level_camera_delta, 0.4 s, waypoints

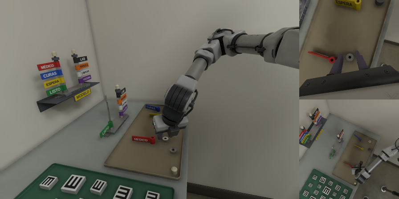R 44 352 476, -13 88 45, 97 1 26, 38. Camera 381, -2 38 92, 100 5 0

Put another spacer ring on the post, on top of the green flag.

R500508500
